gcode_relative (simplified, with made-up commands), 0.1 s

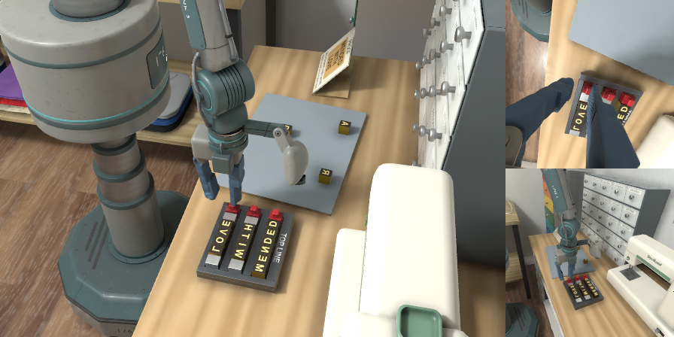R 371 -366 826, 1 0 -100, 99 -16 1, 28. Camera 489 -1059 1581, -8 71 -70, 100 9 -2

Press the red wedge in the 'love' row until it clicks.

G91 G1 X-1.2 Y-0.4 Z-2.9
